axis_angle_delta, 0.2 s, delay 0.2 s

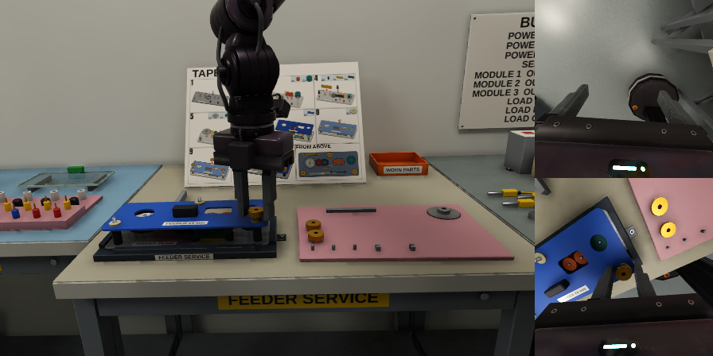R 378 -136 70, 0 0 -100, -96 -27 0, 32. L 486 356 158, 0 0 -100, 0 -100 0, 110. Base. Camera -14 278 307, 63 -71 -31, -76 -65 -4

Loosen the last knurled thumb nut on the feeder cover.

right position: 0.1 -0.1 0.0; rotation: 0.00 0.00 -1.00 51.1
left position: 0.0 0.0 0.0; rotation: 0.83 -0.56 -0.06 0.1
base: 0.0 0.0 0.0
